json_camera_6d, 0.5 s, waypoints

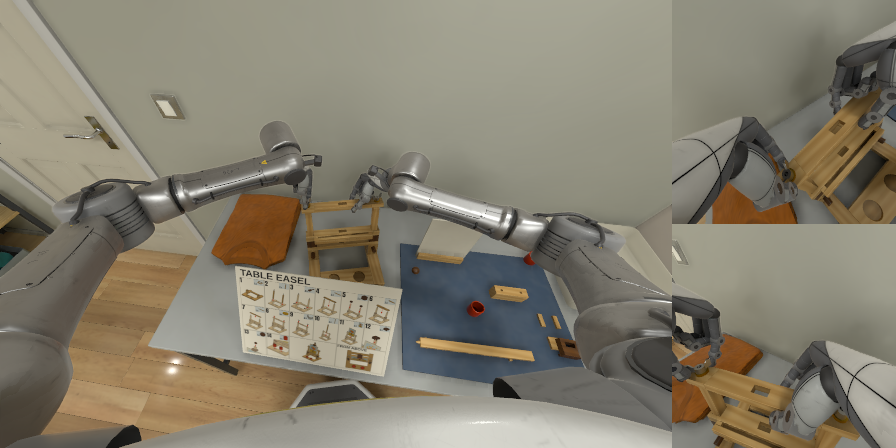R 54 -66 788, -51 68 53, -11 -66 74, 18, tips 14 25 134, 16 72 136, 7 47 72, -11 45 65. L -90 -69 761, 5 85 53, -12 53 -84, 12, tips 15 -31 134, 16 -71 136, 7 -47 80, -11 -43 71. Base. Camera 825, 0 -62 -79
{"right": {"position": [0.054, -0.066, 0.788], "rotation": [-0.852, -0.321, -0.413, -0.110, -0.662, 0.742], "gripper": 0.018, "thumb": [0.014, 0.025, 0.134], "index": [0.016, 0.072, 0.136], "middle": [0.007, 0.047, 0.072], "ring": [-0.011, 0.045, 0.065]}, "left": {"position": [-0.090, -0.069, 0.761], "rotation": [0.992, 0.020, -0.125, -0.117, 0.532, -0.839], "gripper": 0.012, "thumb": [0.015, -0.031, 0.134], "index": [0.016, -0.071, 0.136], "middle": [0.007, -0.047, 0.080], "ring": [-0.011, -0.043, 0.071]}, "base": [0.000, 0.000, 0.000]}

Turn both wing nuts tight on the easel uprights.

{"right": {"position": [0.055, -0.066, 0.788], "rotation": [-0.853, -0.314, -0.416, -0.118, -0.661, 0.741], "gripper": 0.002, "thumb": [0.013, 0.038, 0.132], "index": [0.018, 0.060, 0.133], "middle": [0.007, 0.049, 0.069], "ring": [-0.011, 0.045, 0.062]}, "left": {"position": [-0.090, -0.070, 0.760], "rotation": [0.849, 0.301, -0.434, -0.528, 0.464, -0.711], "gripper": 0.000, "thumb": [0.015, -0.031, 0.134], "index": [0.016, -0.067, 0.134], "middle": [0.007, -0.047, 0.080], "ring": [-0.011, -0.044, 0.071]}, "base": [0.000, 0.000, 0.000]}
